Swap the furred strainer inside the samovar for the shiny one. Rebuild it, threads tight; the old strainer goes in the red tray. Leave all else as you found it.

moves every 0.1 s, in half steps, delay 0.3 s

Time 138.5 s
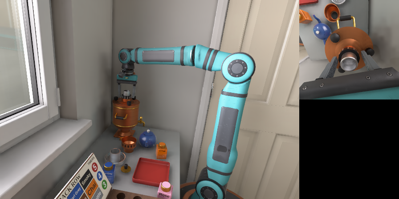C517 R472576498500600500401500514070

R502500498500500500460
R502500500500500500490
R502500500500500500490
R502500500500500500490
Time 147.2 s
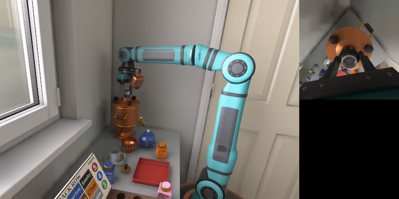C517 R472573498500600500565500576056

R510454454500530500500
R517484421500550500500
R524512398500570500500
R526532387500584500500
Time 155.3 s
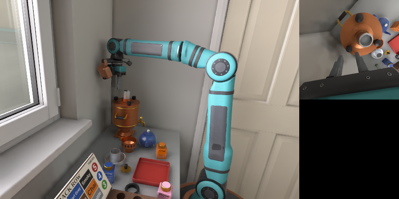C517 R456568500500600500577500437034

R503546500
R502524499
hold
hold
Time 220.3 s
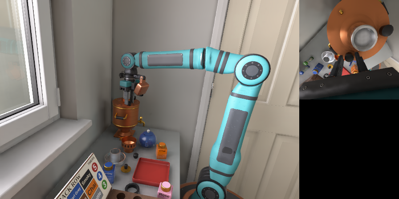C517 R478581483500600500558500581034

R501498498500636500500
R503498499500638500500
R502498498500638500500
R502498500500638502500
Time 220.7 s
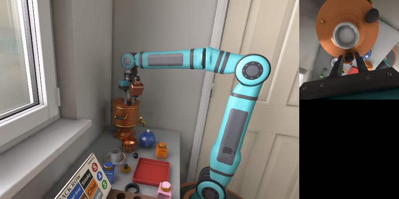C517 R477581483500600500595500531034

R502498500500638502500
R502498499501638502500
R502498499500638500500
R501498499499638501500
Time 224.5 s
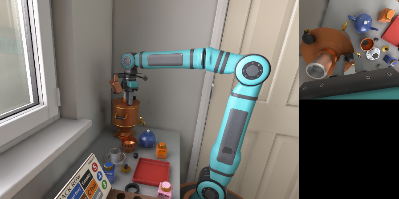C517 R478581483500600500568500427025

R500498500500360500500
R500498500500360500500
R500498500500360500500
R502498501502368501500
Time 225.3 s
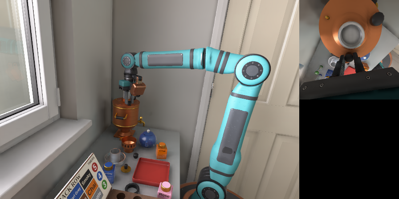C517 R478581483500600500568500573025

hold
hold
hold
R504496499501508502500
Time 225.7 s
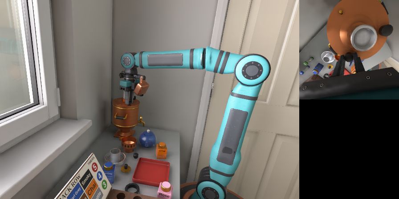C517 R477581483500600500558500581034

R504496499501546502500
R502496499500590500500
R502498499500622500500
R500498500500634500500
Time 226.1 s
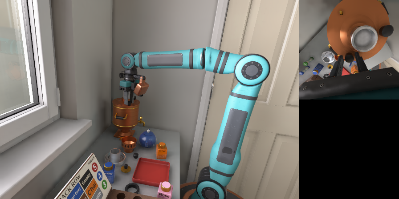C517 R478581483500600500564500577034

R503498499500638500500
R503498499499640502500
R502498498500638502500
R502498500500638502500
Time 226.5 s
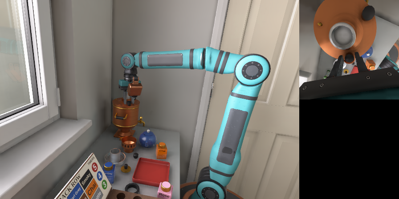C517 R477581483500600500598500521034

R502496499500638500500
R502496499500638500500
R501498499500638500500
R503498500500638500500
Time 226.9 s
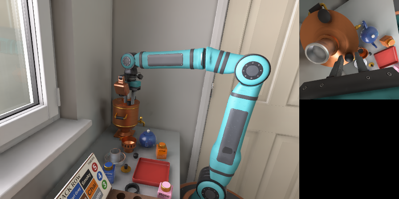C517 R477581483500600500581500441034

R503498499500638500500
R502498500500638502500
R502498500502638502500
R502498500502638500500
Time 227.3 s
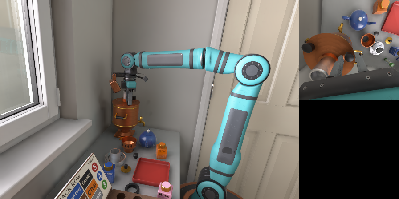C517 R477581483500600500511500401034

R502496499500638500500
R502496499500638500500
R501496499500638500500
R501498498500630500500
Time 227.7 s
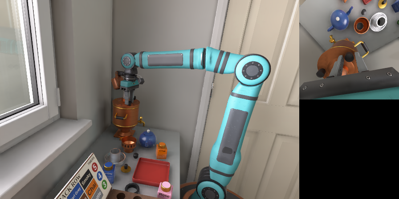C517 R478581483500600500433500425034

R503498499500592500500
hold
R502498500
R502498500500502500466
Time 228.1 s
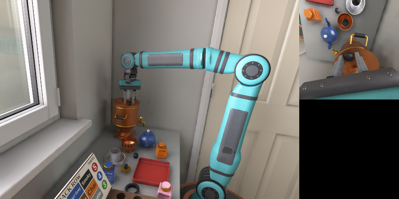C517 R477581483500600500400500496034

hold
R502500498
hold
hold
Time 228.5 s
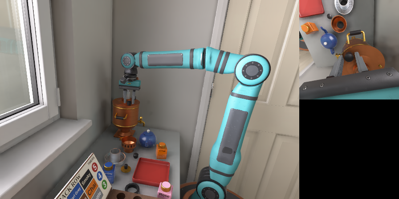C517 R478581483500600500400500509025

hold
R500500500500454500500
R500500500500408500500
R500500498500374500500
R500500498500364500500
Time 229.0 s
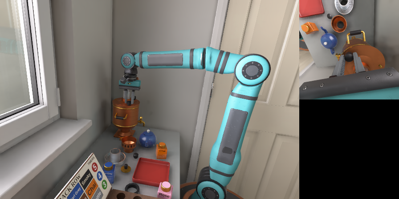C517 R478581483500600500400500503025

R501498498500360500500
R501498498500360500500
R501498499500360500500
R502498499500360500500
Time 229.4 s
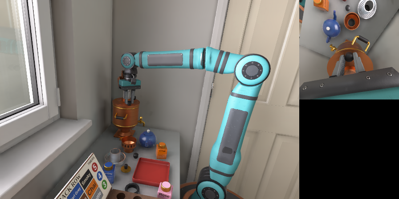C517 R478581483500600500427500432025

R502498499500362500500
R502498500500362500500
R502498500500362500500
R502498500500362500500
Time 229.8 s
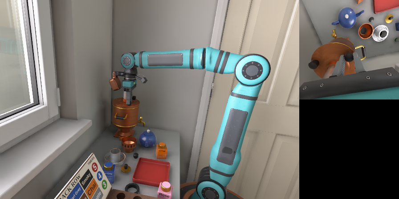C517 R477581483500600500503500400025

R502498501500362500500
R503498500500362500500
R503498500500362500500
R502498499500362500500
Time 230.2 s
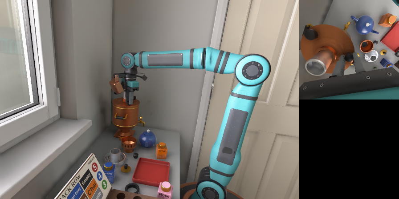C517 R477581483500600500576500435025

R502498499500362500500
R500498500500362500500
R500498500500362500500
R500498500500370500500
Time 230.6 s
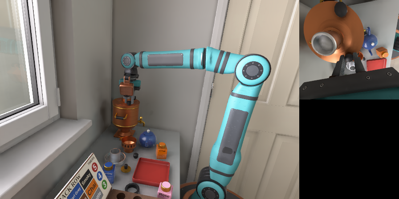C517 R478581483500600500599500513025

R500498500500408500500
R500498500500452500510
R500498500500484500509
hold
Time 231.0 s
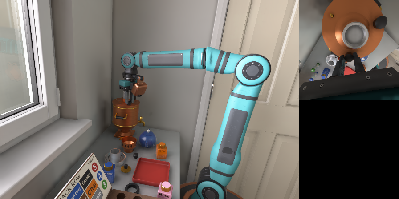C517 R478581483500600500563500577025

hold
R503498500500508500500
R503498500500548500500
R502498499500592500500
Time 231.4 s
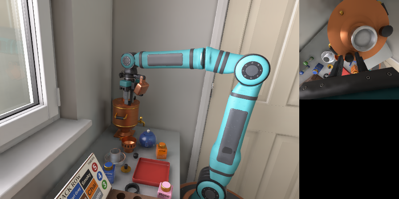C517 R477581483500600500558500582034

R502498499500624500500
R501498498502634501500
R503498499500638500500
R503498499500638500500
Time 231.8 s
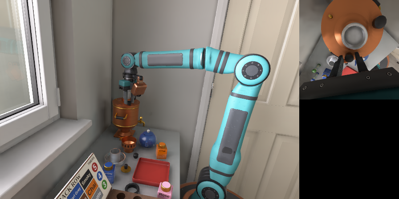C517 R477581483500600500587500550034

R502498500500638500500
R502498500500638502500
R502498499501638502500
R503498498501638502500
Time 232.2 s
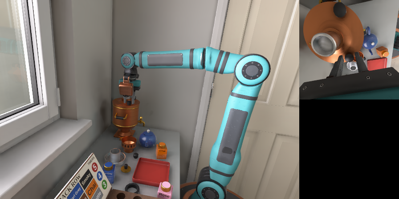C517 R477581483500600500595500469034

R501498499500638500500
R503498500500638500500
R502498501500638500500
R502498498500638502500
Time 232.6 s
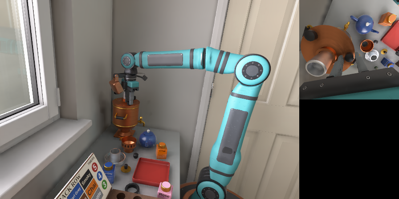C517 R477581483500600500541500409034

R502498498500638502500
R502496498500638500500
R502496499500638500500
R500498500500638500500
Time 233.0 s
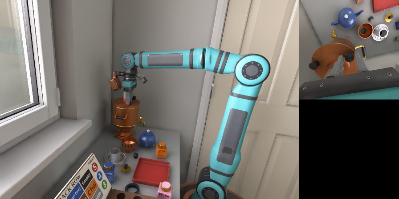C517 R478581483500600500460500409034

R503498500500638500500
R503498499500630500500
R503498499500592500500
hold
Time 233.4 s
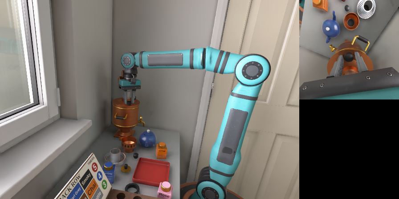C517 R477581483500600500405500469034

hold
R502498500502502500466
hold
R502498500500500500500
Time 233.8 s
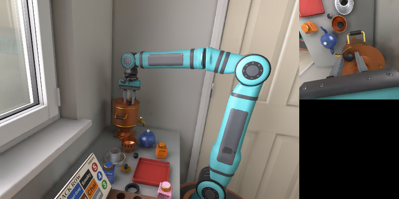C517 R478581483500600500400500509034

hold
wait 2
R502500500500454500500
R502498500500408500500
R502498500500372500500
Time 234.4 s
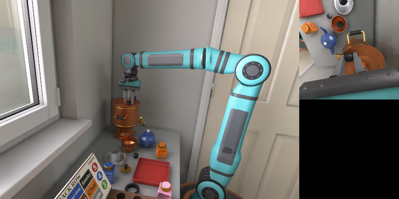C517 R478581483500600500400500509025

R500498500500364500500
R500498500500362500500
R501498498501362498500
R501498499501362499500
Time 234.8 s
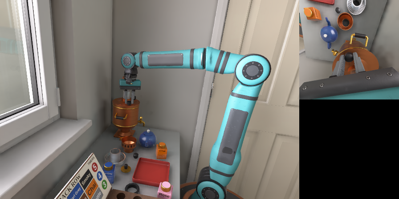C517 R478581483500600500415500448025

R502498499500362500500
R502498499500362500500
R502498500500362500500
R502498500500362500500
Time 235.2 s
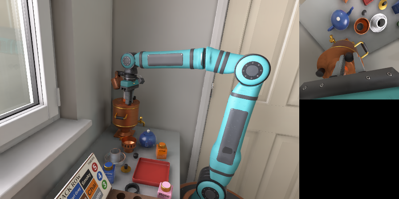C517 R478581483500600500472500404025

R502498500500362500500
R502498501500362500500
R500498500500362500500
R500498500500362500500
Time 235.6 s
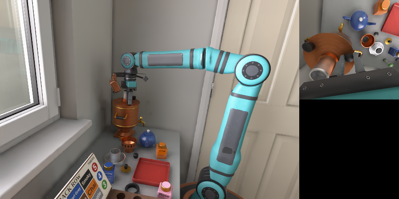C517 R478581483500600500552500415025

R500498500500362500500
R500498500500362500500
R500498500500362500500
R500498500500362500500
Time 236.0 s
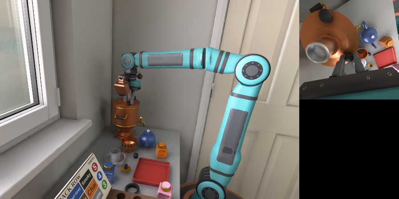C517 R478581483500600500598500481025

R500498500500370500500
R500498500500408500500
R500498500500452500510
hold
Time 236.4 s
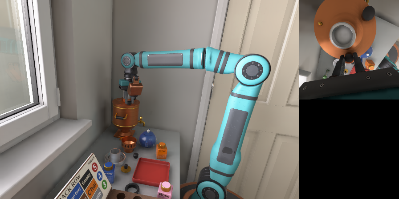C517 R478581483500600500580500560025

hold
hold
R503498498501508502500
R503498498501546502500
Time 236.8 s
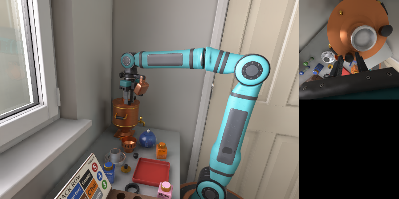C517 R477581483500600500558500582035

R503498500500590500500
R503498500500624500500
R502498501500636500500
R503498499500638500500
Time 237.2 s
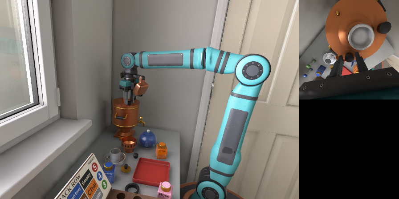C517 R478581483500600500575500566035

R503496499499638502500
R502498498500638502500
R502496500500638502500
R502498499500638500500
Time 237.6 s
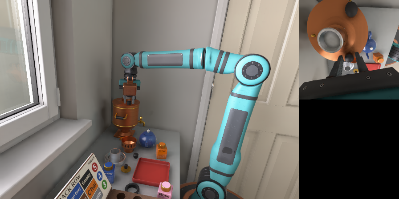C517 R477581483500600500598500479035

R502498499500638500500
R501498499500638500500
R501496498502638501500
R503496499501638503500
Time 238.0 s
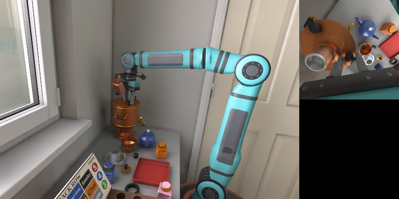C517 R477581483500600500559500419035

R502498498500638502500
R502498500500638502500
R502498500500638500500
R502498499500638500500
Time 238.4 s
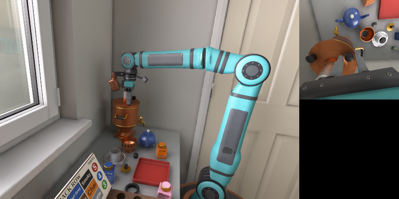C517 R478580483500600500479500402035

R502498499500638500500
R501498499500638500500
R501498498500630500500
R503498499500592500500
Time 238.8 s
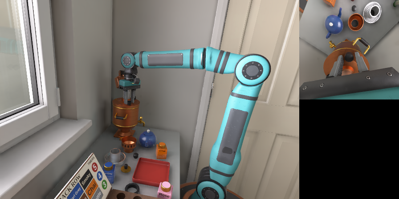C517 R478580483500600500409500459035

hold
R502496500
R502498500500502500465
hold
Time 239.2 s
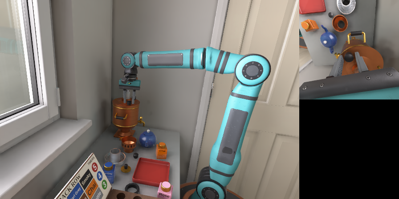C517 R478580483500600500400500508035

hold
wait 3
R502500500500454500500
R502500500500408500500
R502500500500374500500
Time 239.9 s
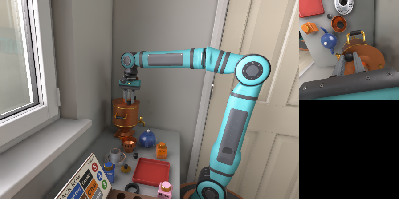C517 R478580483500600500400500509024

R500500500500364500500
R500500500500360500500
R501500498500360500500
R501500499500360500500
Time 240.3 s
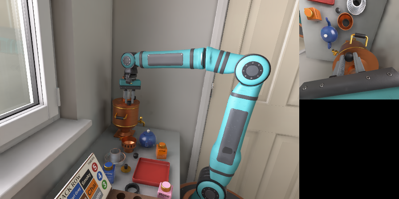C517 R478580483500600500409500457024

R502500499500362500500
R502500499500362500500
R502500500500360500500
R502500500502360500500
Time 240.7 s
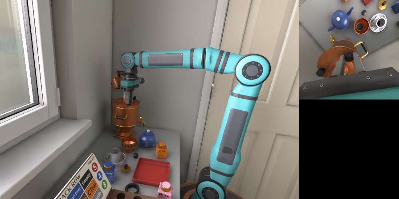C517 R478580483500600500481500402025

R502500500502360500500
R502500501502362501500
R500498500500360500500
R500498500500360500500
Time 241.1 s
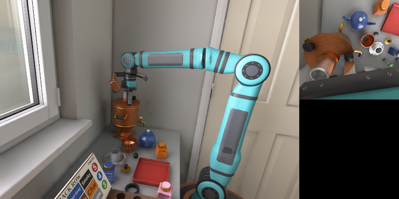C517 R478580483500600500552500414025

R500498500500360500500
R500498500501362502500
R502498500500362500500
R500498500500362500500
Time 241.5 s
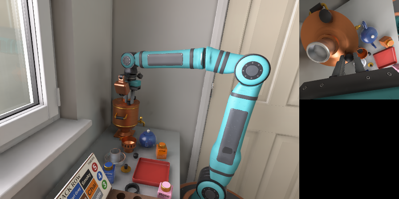C517 R478580483500600500598500481025

R500498500500368500500
R500498500500408500500
R500498500500452500510
hold
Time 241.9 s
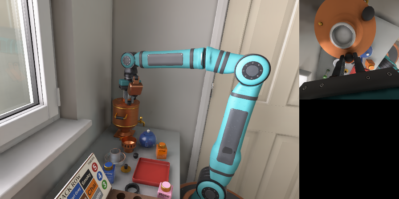C517 R478580483500600500580500560025

R502498499501496502500
hold
R503498498500508500500
R503498500500546500500
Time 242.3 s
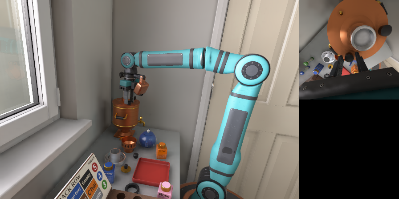C517 R477580483500600500558500581035

R501498502500590500500
R503498500500622500500
R501498498500636500500
R501498498499638502500
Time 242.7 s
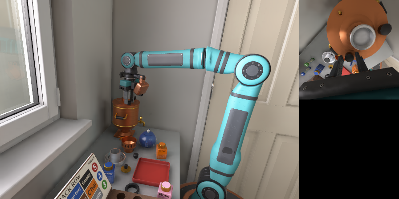C517 R477580483500600500569500572035

R503498499499638502500
R502498500500638502500
R502498500500638500500
R502498499500638500500
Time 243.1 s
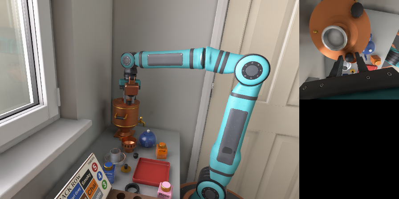C517 R477580483500600500600500500035

R502498499500638500500
R501498499501638501500
R503498500502638501500
R503498499500638500500
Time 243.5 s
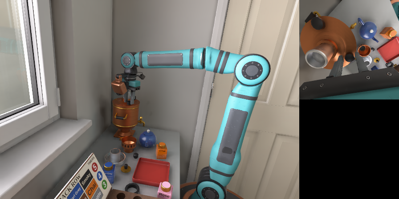C517 R477580483500600500559500419035

R502498498500638500500
R502498498500638502500
R502498500500638502500
R502496499501638502500
